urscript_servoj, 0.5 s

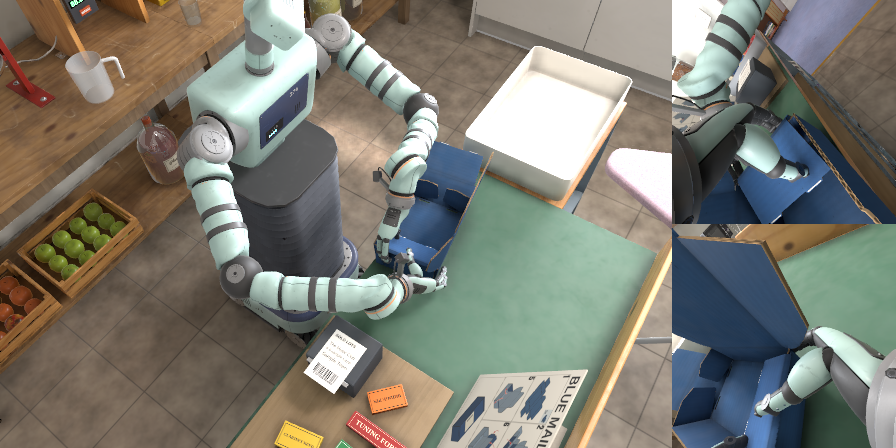R joints 66 50 -47 73 135 -66 61, 603 -103 72, -41 86 -32, 85 22 -49, 81, tips 10 -8 103, 17 84 105, 4 90 105. L joints 77 18 -47 88 88 -88 14, 511 -108 62, 14 3 -99, -16 99 1, 53, tips 13 -6 105, 18 -72 106, 4 -72 105. Torso joints 189. Base. Camera 884 -719 1175, -38 43 -82, 80 59 -6
servoj([1.1529, 0.8714, -0.8119, 1.2751, 2.3549, -1.1557, 1.0681]) # right
rq_move(0) # right
set_thumb([0.010, -0.008, 0.103]) # right
set_index([0.017, 0.084, 0.105]) # right
set_middle([0.004, 0.090, 0.105]) # right
servoj([1.3384, 0.3160, -0.8150, 1.5279, 1.5342, -1.5329, 0.2496]) # left
rq_move(86) # left
set_thumb([0.013, -0.006, 0.105]) # left
set_index([0.018, -0.072, 0.106]) # left
set_middle([0.004, -0.072, 0.105]) # left
set_torso([0.189])
set_base([0.000, 0.000, 0.0000])

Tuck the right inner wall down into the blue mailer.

servoj([1.1724, 0.8585, -0.8157, 1.2284, 2.4061, -1.2180, 1.0780]) # right
set_thumb([0.013, -0.011, 0.103]) # right
set_index([0.017, 0.089, 0.104]) # right
servoj([1.3363, 0.3158, -0.8143, 1.5277, 1.5330, -1.5304, 0.2469]) # left
rq_move(87) # left
set_thumb([0.012, -0.007, 0.104]) # left
set_base([0.000, 0.000, 0.0003])
